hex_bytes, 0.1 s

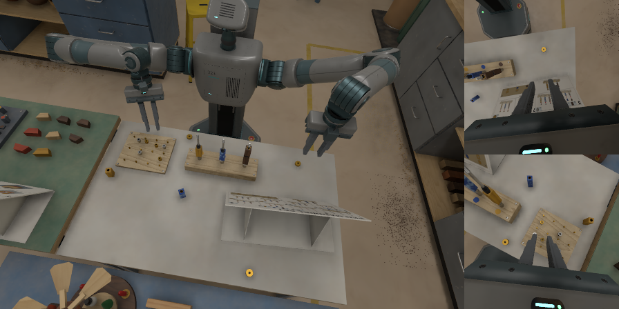R -260 797 599, 8 92 -38, -98 0 -20, 26. L 314 670 432, 0 100 0, 99 0 -14, 36. Base. Camera 1756, 6 85 52, 100 -7 0

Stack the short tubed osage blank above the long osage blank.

83C89B8537F680281BB75801804801800800800B75800800800
